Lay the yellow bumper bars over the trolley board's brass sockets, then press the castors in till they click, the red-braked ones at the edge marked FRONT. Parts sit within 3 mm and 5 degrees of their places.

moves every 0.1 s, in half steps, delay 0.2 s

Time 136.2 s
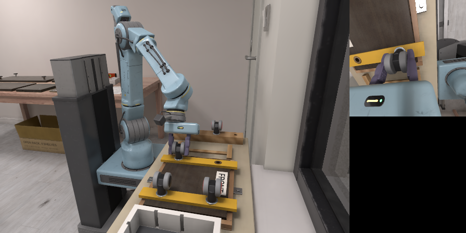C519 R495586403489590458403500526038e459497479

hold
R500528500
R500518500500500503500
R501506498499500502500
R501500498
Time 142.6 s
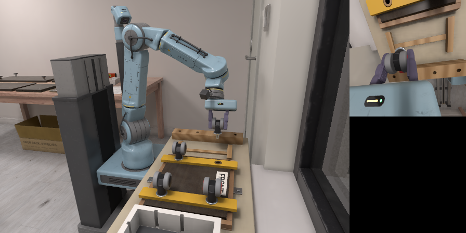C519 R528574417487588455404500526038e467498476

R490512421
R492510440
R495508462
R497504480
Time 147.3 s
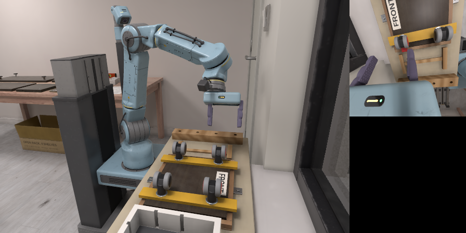C519 R525561402487588455403499526072e467499472

hold
hold
hold
hold
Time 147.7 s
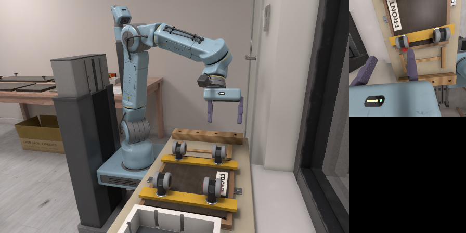C519 R525560402487588455403499526072e467499472

hold
hold
hold
hold
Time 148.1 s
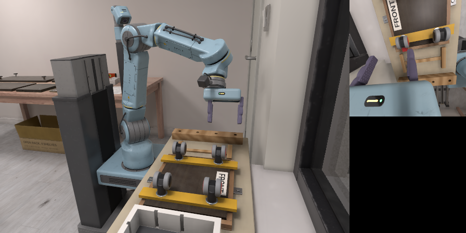C519 R525560402487588455403499526072e467499472

hold
hold
hold
hold
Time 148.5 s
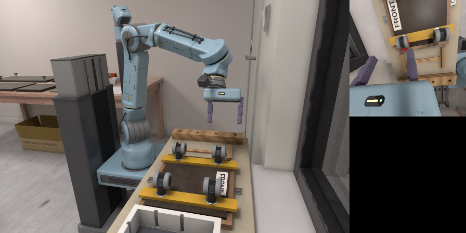C519 R525560402487588455403499526072e467499472

done
